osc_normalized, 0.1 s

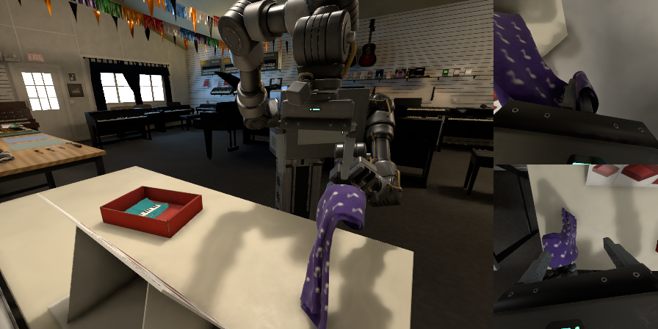R 600 -257 1118, 0 0 -100, -50 -87 0, 100. L 616 -180 1029, 83 -48 -27, 48 39 78, 4. Base. Camera 976 -432 1254, -94 14 -30, 15 99 -2

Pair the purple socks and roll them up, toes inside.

[0.000, 0.000, 0.000, 0.000, 0.000, 0.000, -0.82, -0.005, 0.003, -0.002, -0.086, 0.049, 0.024, 1.00, 0.000, 0.000, 0.000]
